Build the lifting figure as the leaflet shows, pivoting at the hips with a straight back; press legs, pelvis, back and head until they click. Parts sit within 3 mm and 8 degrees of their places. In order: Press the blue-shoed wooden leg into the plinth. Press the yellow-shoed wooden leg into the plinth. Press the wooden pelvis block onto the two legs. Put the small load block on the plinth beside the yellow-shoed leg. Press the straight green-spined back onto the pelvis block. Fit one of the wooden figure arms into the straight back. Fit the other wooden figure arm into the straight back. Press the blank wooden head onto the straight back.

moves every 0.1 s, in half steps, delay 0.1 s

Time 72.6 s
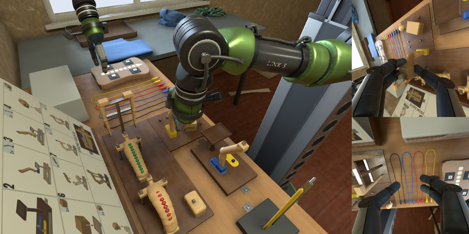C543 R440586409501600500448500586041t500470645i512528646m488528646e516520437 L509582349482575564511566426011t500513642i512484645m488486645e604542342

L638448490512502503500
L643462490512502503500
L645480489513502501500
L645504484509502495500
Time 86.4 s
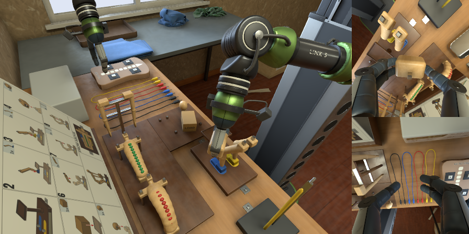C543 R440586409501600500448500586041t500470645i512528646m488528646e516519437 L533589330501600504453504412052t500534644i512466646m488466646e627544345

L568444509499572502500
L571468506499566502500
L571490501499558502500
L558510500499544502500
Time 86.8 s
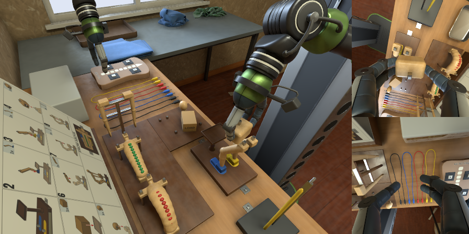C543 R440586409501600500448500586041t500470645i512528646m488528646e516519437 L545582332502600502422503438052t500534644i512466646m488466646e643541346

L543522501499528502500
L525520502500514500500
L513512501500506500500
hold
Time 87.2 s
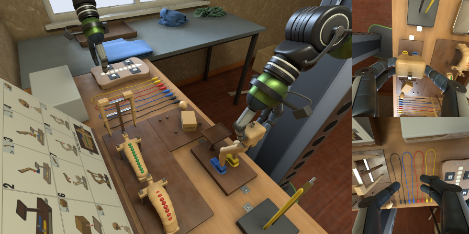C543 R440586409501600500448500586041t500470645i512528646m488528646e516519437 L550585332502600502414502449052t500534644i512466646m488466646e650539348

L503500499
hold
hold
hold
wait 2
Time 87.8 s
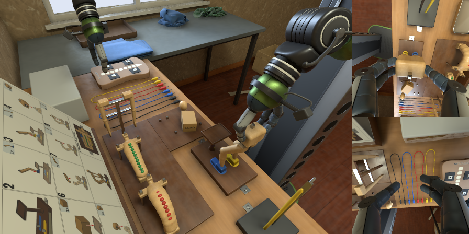C543 R440586409501600500448500586041t500470645i512528646m488528646e516519437 L550586332502600502414502449052t500534644i512466646m488466646e650539348

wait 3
L501500503
L503502503
L503504503498500499500
L502508501
L502510501
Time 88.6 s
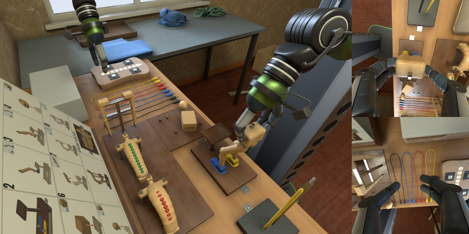C543 R440586409501600500448500586041t500470645i512528646m488528646e516519437 L550586332502600501414502449052t500534644i512466646m488466646e650539347

L502512501t500471492
L502512501
L502512501
L502510501
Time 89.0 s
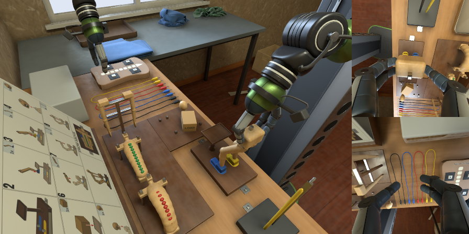C543 R440586409501600500448500586041t500470645i512528646m488528646e516519437 L550588332502600501414502449052t500535644i512466646m488466646e650539347

L502508501
L503508499
L503508499
L502508501
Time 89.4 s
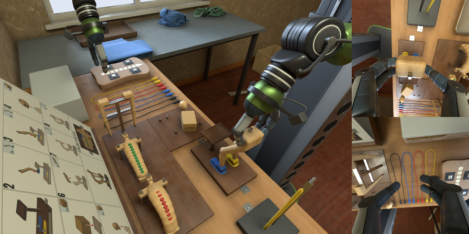C543 R440586409501600500448500586041t500470645i512528646m488528646e516519437 L550590332502600501414502449052t500535644i512466646m488466646e650539347

L502508501
L502510501
L500510500
L500512500
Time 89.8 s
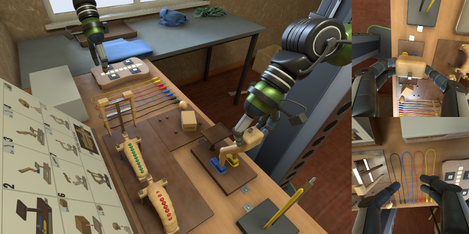C543 R440586409501600500448500586041t500470645i512528646m488528646e516519437 L550590332502600501414502449052t500534644i512466646m488466646e650539347

L502514501
L502516501
L502518501
L500500500500500500500t500469490i500525494m500525494
hold
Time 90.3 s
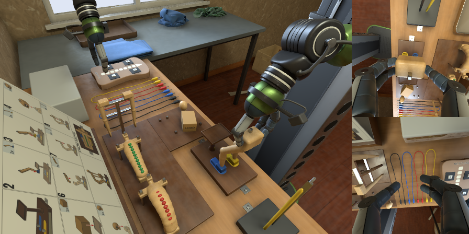C543 R441586409501600500448500586041t500470645i512528646m488528646e516519437 L550590332501600501414502449052t500534644i512466646m488466646e650539347

hold
hold
hold
hold
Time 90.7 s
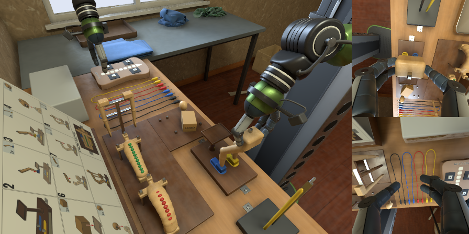C543 R440586409501600500448500586041t500470645i512528646m488528646e516519437 L550590332502600501414502449052t500534644i512465646m488465646e650539347

L502498501
L502496501
hold
hold
L502496501
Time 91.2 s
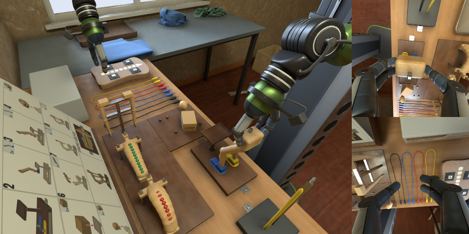C543 R440586409501600500448500586041t500470645i512528646m488528646e516519437 L550590332502600501414502449052t500534644i512465646m488465646e651539347

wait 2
Lt500484497i500514498m500514498
Lt500499500i500501500m500501500
Lt500501500i500499500m500499500
L500494500t500502500i500498500m500498500
L499478502t500503500i500497500m500497500
L498460506503500499500t500508500i500493500m500493500
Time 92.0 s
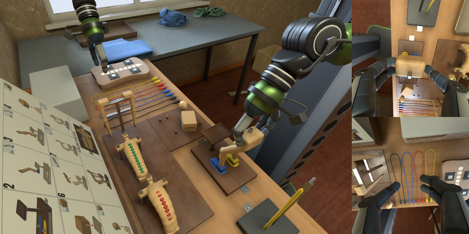C543 R440586409501600500448500586041t500470645i512528646m488528646e516519437 L550589332502600501414502449057t500537645i512463647m488463647e650539347

L484454528510502498500t500513501i500487500m500487500
L466466555515504495500t500504501i500497500m500497500
L449502583520512493500t500505501i500496500m500496500
L437538600521518491500t500501500i500500499m500500499
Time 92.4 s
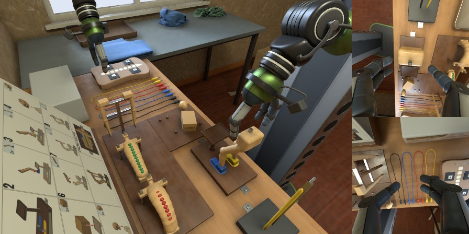C543 R440586409501600500448500586041t500470645i512528646m488528646e516519437 L547583336502600505414505450076t500546645i512454647m488454647e646540346

L432568606521524491500i500499500m500499500
L429580609520528493500t500499500i500501500m500501500
L428586606520528493500t500499500
L426588606520528493500
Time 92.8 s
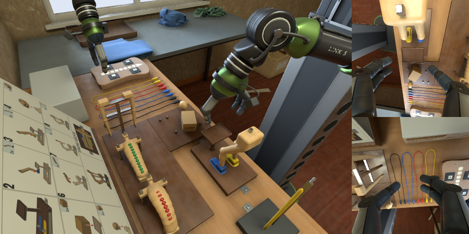C543 R440586409501600500448500586041t500470645i512528646m488528646e516519437 L534594357510598517408516465076t500547646i512454647m488454647e628544344

L427588602518528492500
L430586596518528494500
L439578585515524495500
L451568571512520496500
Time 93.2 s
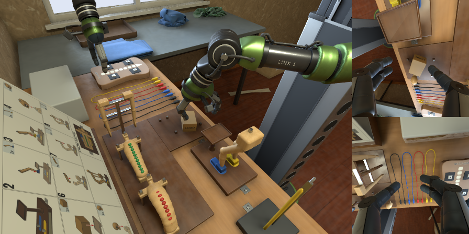C543 R440586409501600500448500586041t500470645i512528646m488528646e516519437 L521609374519595524404523483075t500547646i512455647m488455647e610543348

L468556552510514498500
L484544534
L495528517504504502500
hold
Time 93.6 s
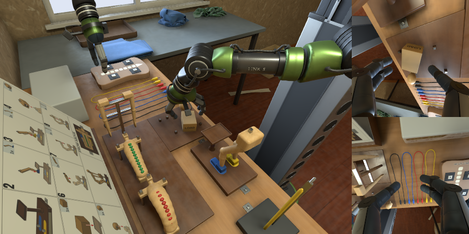C543 R440586409501600500448500586041t500470645i512528646m488528646e516520437 L515619384523593527404526492075t500547646i512455647m488455647e601541350

hold
hold
hold
hold
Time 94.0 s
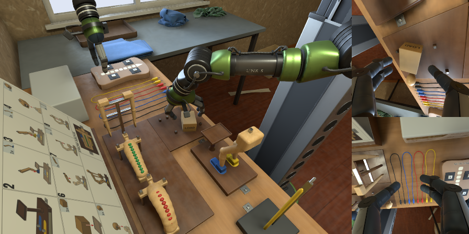C543 R440586409501600500448500586041t500470645i512528646m488528646e516519437 L515620384523593528404526493075t500547646i512455647m488455647e601541350

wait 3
L507514503
L510528506
L513536510501500498500
L511532509t500496500i500504500m500504500
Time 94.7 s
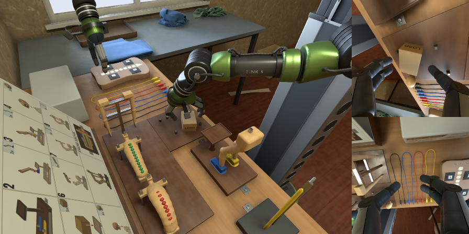C543 R440586409501600500448500586041t500470645i512528646m488528646e516519437 L516622384523593528404526493075t500546646i512455647m488455647e601541350

L510526508t500493500i500506500m500506500
L508520506t500497500i500503500m500503500
L505512504t500495500i500505500m500505500
L504506502t500491500i500509500m500509500
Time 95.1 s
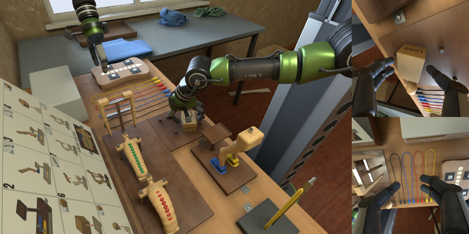C543 R440586409501600500448500586041t500470645i512528646m488528646e516519437 L517628386524593528404527493066t500542646i512459647m488459647e600541351

L502502501t500495500i500504500m500504500
L503502499t500486497i500510498m500510498
L503502499t500495500i500505500m500505500
Lt500501500i500505500m500501500
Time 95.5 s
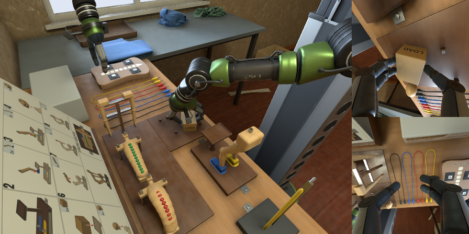C543 R440586409501600500448500586041t500470645i512528646m488528646e516519437 L517629386523593528404526493051t500534645i512466646m488466646e599541351

L504498500t500492499i500506499m500507499
L503496499t500479494i500514497m500516497
L502492501t500468489i500522494m500524494
L500488500t500469488i500523493m500524493
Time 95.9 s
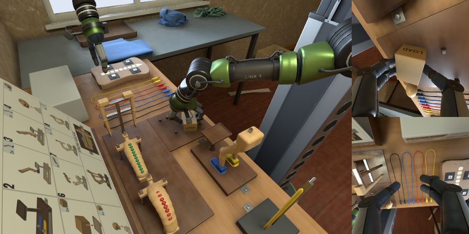C543 R440586409501600500448500586041t500470645i512528646m488528646e516519437 L517628386523593528404526493046t500531645i512468646m488467646e600541351

L503482499i500525493m500526493
L503478499
L503474499
L503476499
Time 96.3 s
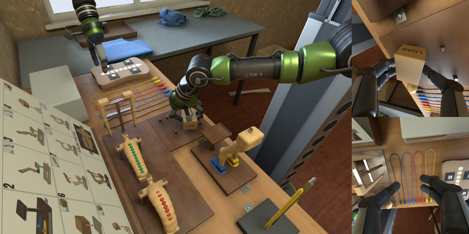C543 R440586409501600500448500586041t500470645i512528646m488528646e516519437 L517625386523593528404526493045t500530644i512468646m488467646e601541351

L503484499
L503492499
hold
hold
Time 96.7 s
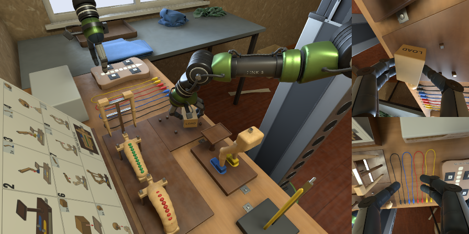C543 R440586409501600500448500586041t500470645i512528646m488528646e516519437 L517623386523593528404526493045t500530644i512468646m488467646e601541351

L508484497500492500500
L513468495500482500500
L524460490502468501500
L533458488503456499500
L543458485503444497500
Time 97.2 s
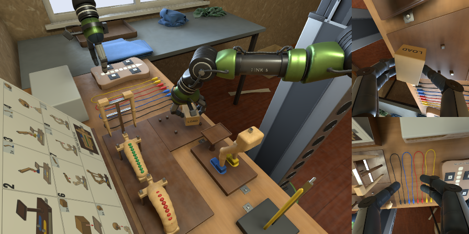C543 R440586409501600500448500586041t500470645i512528646m488528646e516519437 L519619386521593530405526484045t500530644i512468646m488467646e606542350

L548456483504436495500
L551456482504430495500
L551456482506428496500
L550456479506426496500
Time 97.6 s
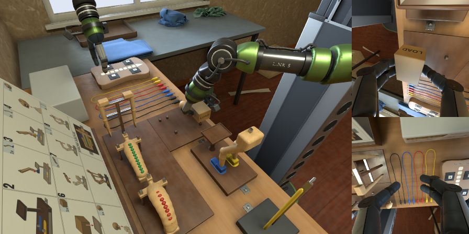C543 R440586409501600500448500586041t500470645i512528646m488528646e516519437 L527611383508592539421529447045t500530644i512469646m488467646e621544345

L548458479506426496500
L545460475506428496500
L539464473503428497500
L532470465503428497500
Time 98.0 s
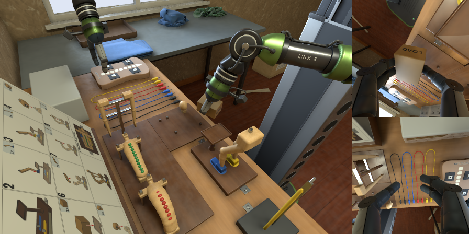C543 R440586409501600500448500586041t500470645i512528646m488528646e516519437 L534605380493590542447533422045t500530644i512469646m488467646e629543343

L524476458501426498500
L519484449499426497500
L511490442495426496500
L505496435493428495500
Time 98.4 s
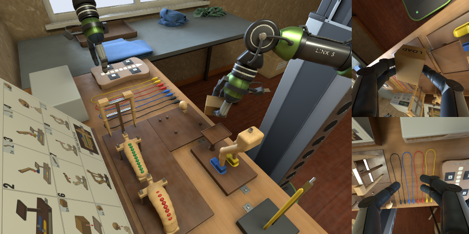C543 R440586409501600500448500586041t500470645i512528646m488528646e516519437 L538600371475590535492534406045t500530644i512469646m488467646e636543340

L502500434492430494500
L497504438492434494500
L496508446490442494500
L497516460491456496500
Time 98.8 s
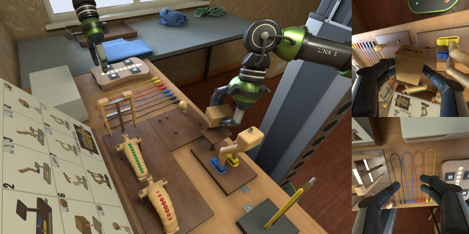C543 R440586409501600500448500586041t500470645i512528646m488528646e516519437 L538600360466592518532529410045t500530644i512469646m488467646e634543342

L499522471493470497500
L500518485496482498500
hold
hold
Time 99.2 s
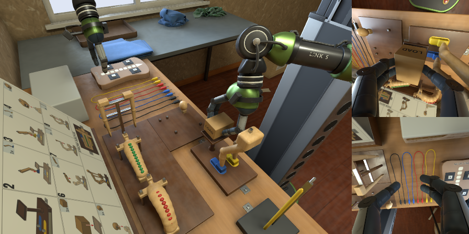C543 R440586409501600500448500586041t500470645i512528646m488528646e516519437 L537604355466594508548525416045t500530644i512469646m488467646e632543342

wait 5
L503498499
hold
hold
L500500500
L500502500498500499500
L500504500
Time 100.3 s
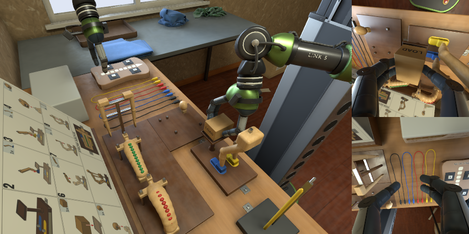C543 R440586409501600500448500586041t500470645i512528646m488528646e516519437 L537604355466594508549525417045t500530644i512469646m488467646e632543342

L500504500
L502506501
L503506499
L503506499
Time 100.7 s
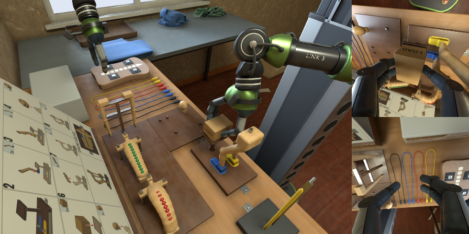C543 R440586409501600500448500586041t500470645i512528646m488528646e516519437 L537605355466594507549524416045t500530644i512469646m488467646e631543343

L503506499
hold
L502502501
hold
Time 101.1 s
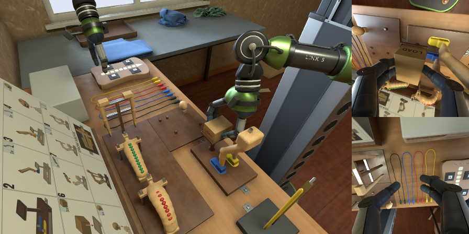C543 R440586409501600500448500586041t500470645i512528646m488528646e516519437 L537606355466594507549524416045t500530644i512468646m488467646e631543343

hold
Lt500485496i500513497m500514497
L503498499t500500501i500501500m500501500
Lt500501500i500499500m500499500
L504494500t500502500i500497500m500497500
L509480499499502502500t500503499i500497500m500497500
L510462498495504502500t500509500i500492500m500492500
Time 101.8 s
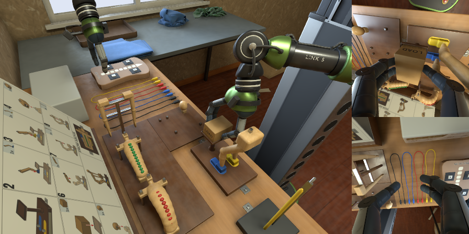C543 R440586409501600500448500586041t500470645i512528646m488528646e516519437 L537606355466594507549524416051t500533645i512466646m488465646e631543342

L500454496480510502500t500513500i500489500m500489500
L483454495464520503500t500505501i500497500m500497500
L449462492454538501500t500504501i500496500m500498500
L419472486455552499500t500499500i500501500
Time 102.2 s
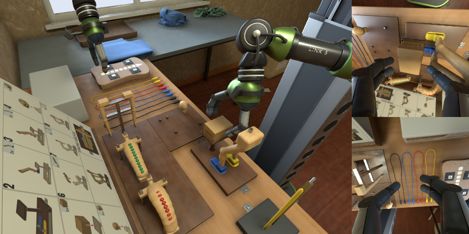C543 R440586409501600500448500586041t500470645i512528646m488528646e516519437 L536598354465594497541513410068t500543645i512458646m488457646e629544343

L393494475473566497500m500501500
L379516463493576495500t500497500i500503500m500504500
L378532454504582491500t500493500i500506500m500506500
L383540447505584489500t500497500i500503500m500503500
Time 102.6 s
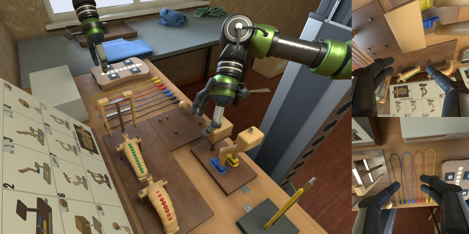C543 R440586409501600500448500586041t500470645i512528646m488528646e516519437 L520597350466594496509499400066t500542645i512459647m488458647e621544345

L393546445500584489500t500494500i500504500m500504500
L397550445495584491500t500501500i500501500m500501500
L399554445492584492500t500501500m500501500
L402554444492582494500
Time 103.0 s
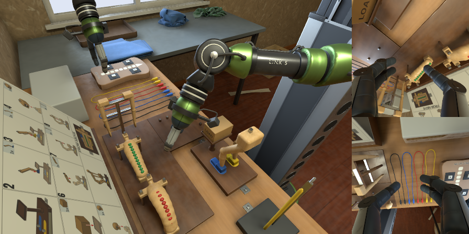C543 R440586409501600500448500586041t500470645i512528646m488528646e516519437 L498607340478597513453501412057t500537645i512463647m488463647e603542345

L412550451493574495500
L427544457494564498500
L448540470496548500500
L467536480497532501500
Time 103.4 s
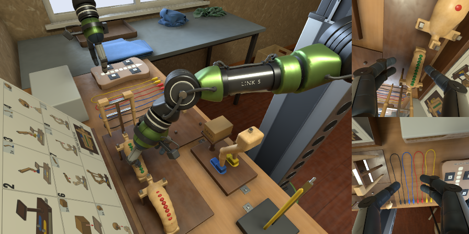C543 R440586409501600500448500586041t500470645i512528646m488528646e516520437 L483616332489598516420501440058t500538645i512463647m488463647e586537341

L484524491
L495510496499506502500
hold
hold
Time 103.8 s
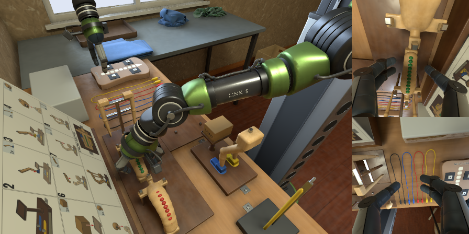C543 R440586409501600500448500586041t500470645i512528646m488528646e516520437 L480620331490598516414500449058t500538645i512463647m488463647e582535340

hold
hold
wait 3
L502510501
L503524503501500498500
